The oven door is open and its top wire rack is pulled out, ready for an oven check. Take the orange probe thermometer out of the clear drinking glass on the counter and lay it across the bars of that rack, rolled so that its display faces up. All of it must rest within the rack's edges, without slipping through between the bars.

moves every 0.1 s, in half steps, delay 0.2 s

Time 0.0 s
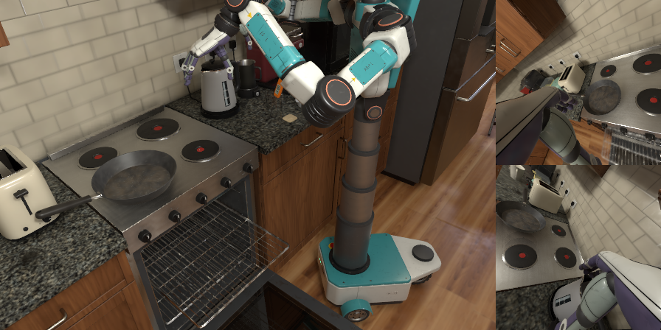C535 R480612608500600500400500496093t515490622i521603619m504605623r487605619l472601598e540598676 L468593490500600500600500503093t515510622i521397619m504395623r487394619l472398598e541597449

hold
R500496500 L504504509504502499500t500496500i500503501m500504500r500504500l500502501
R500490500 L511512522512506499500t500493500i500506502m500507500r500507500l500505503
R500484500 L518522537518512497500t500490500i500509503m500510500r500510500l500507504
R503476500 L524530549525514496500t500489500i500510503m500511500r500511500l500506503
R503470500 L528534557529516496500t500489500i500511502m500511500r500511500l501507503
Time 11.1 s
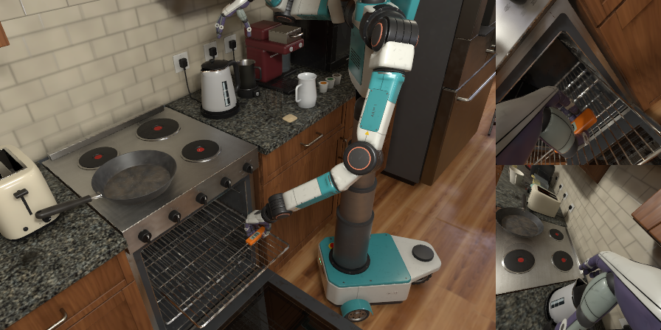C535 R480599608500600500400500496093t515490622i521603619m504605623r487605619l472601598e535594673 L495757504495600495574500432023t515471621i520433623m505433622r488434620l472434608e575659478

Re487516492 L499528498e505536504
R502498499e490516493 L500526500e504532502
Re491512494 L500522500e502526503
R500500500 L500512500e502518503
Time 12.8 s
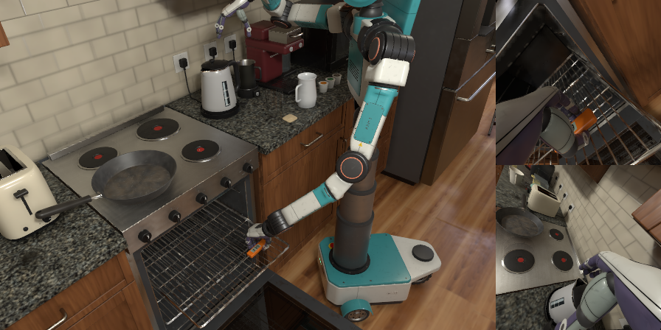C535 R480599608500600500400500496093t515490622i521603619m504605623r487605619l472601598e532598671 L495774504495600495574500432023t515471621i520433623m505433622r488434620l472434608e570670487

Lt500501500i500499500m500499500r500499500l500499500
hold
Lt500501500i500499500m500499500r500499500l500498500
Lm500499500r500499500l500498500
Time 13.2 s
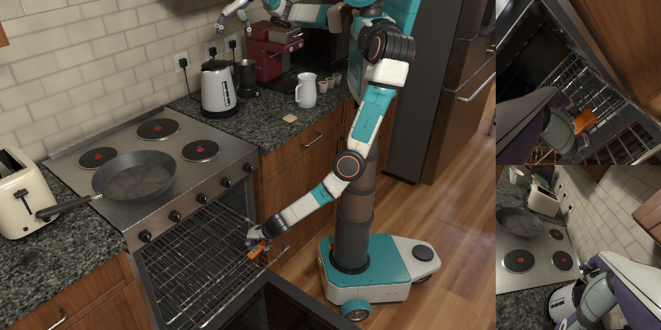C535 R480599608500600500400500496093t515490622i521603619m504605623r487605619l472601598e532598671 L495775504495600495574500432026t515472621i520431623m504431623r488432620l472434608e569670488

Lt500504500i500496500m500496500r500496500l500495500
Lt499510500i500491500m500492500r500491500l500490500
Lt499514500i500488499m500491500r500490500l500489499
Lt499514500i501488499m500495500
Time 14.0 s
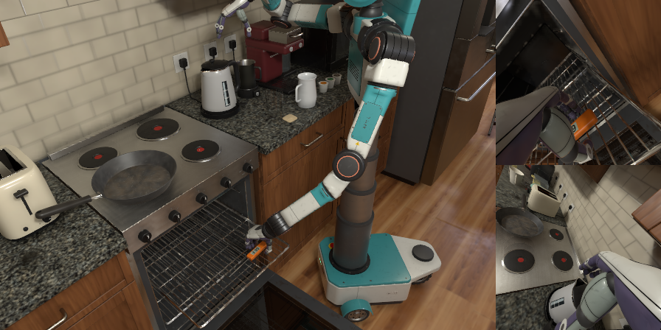C535 R480599608500600500400500496093t515490622i521603619m504605623r487605619l472601598e532598671 L495775504495600495574500432052t515487621i521418622m504422623r488421620l472420607e569670488

Lt501501501
Li500501500
Lt501500500
Lt500499500
Lt500498500
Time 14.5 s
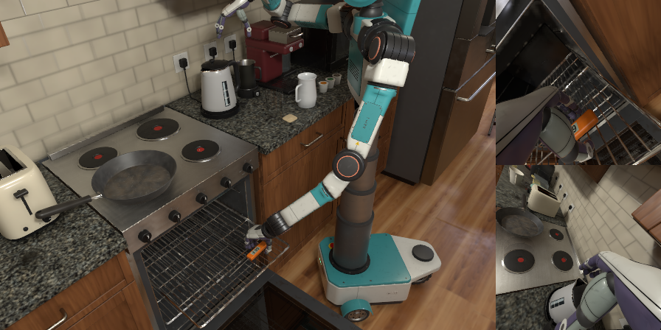C535 R480599608500600500400500496093t515490622i521603619m504605623r487605619l472601598e532598671 L494775504495600495574500432049t515486622i521422623m504422623r488421620l472420607e569670488

Lt500497500
hold
Lt500497499
Lt500497499
hold
Lt500498500
Lt500498500
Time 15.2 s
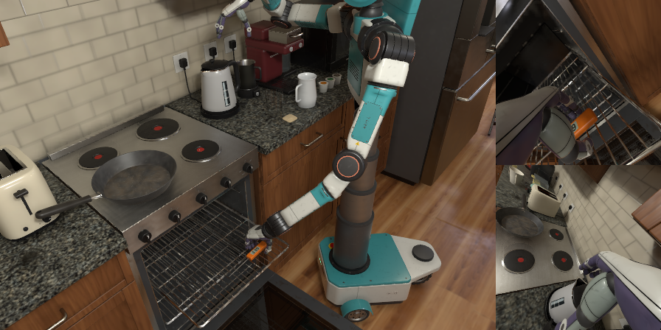C535 R480599608500600500400500496093t515490622i521603619m504605623r487605619l472601598e532598671 L495775504495600495574500432045t515482621i521422623m504422623r488421620l472420607e569670488

hold
L503496500t500503501i500496500m500496500r500497499l500496499
L500484500t500505501i500494500m500495500r500496499l500495499
L502466499t500504501i500497500m500497500r500498500l500497499
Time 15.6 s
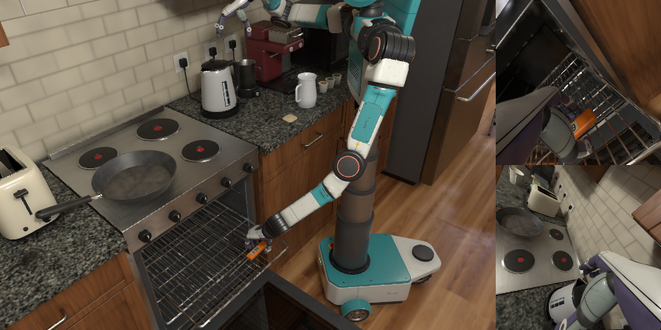C535 R480599608500600500400500496093t515490622i521603619m504605623r487605619l472601598e532598671 L495775504495600495574500432045t515481621i521422623m504422623r488421620l472420607e570670488

L507448500t500506500i500496500m500496500r500496500l500496499
L518434501t500508500i500494500m500493500r500493500l500495498
L527422502t500509500i500493500m500492500r500492500l500493498
L534418502
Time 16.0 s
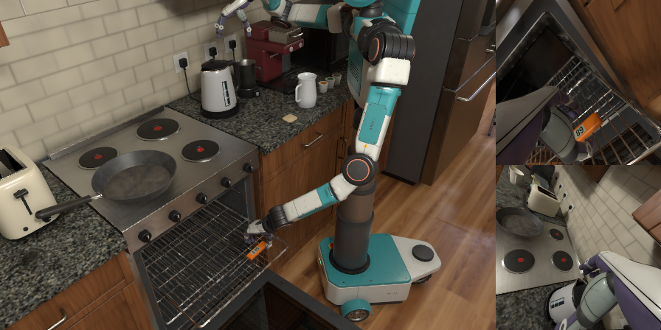C535 R480599608500600500400500496093t515490622i521603619m504605623r487605619l472601598e532598671 L496764504495600495574500432058t515489622i521415623m504416623r487415619l472414605e579668477

L533422500l500498499
L528434501i500499500l500499500
L521448502
L516462501
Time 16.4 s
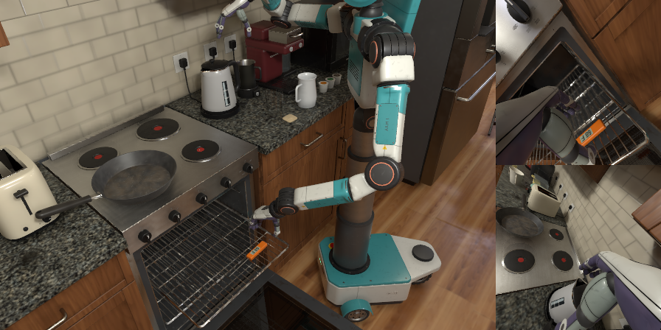C535 R480599608500600500400500496093t515490622i521603619m504605623r487605619l472601598e532598671 L503748504495600495574500432069t515495622i521410623m504410623r487410620l472410604e592665467

L509482498
hold
L500500500
hold
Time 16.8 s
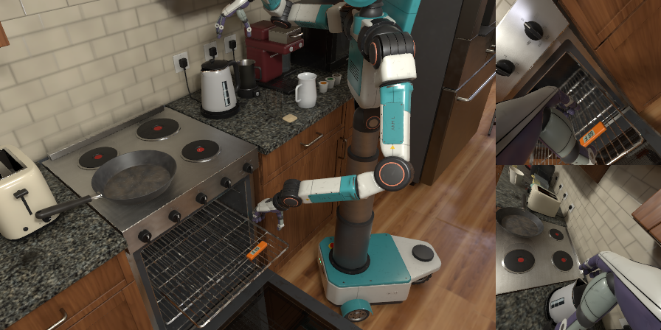C535 R480599608500600500400500496093t515490622i521603619m504605623r487605619l472601598e532598671 L505743504495600495574500432069t515495622i521410623m504410623r487410620l472409604e594663464

hold
hold
hold
hold
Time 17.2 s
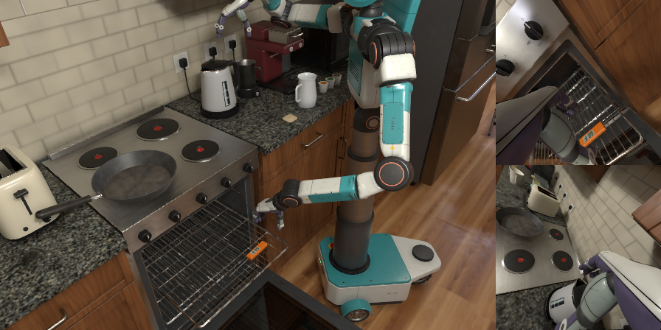C535 R480599608500600500400500496093t515490622i521603619m504605623r487605619l472601598e532598671 L505743504495600495574500432069t515495622i521410623m504410623r487410620l472409604e594663464

hold
hold
hold
hold
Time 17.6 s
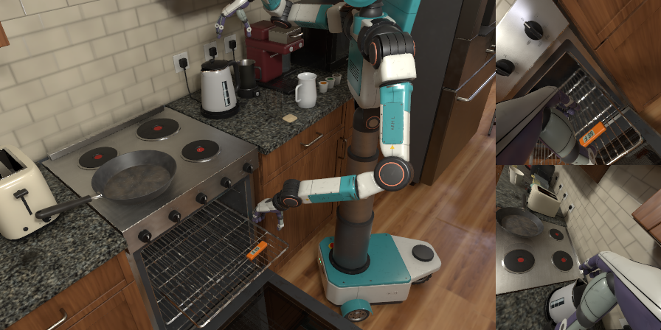C535 R480599608500600500400500496093t515490622i521603619m504605623r487605619l472601598e532598671 L505743504495600495574500432069t515495622i521410623m504410623r487410620l472409604e594663464

done
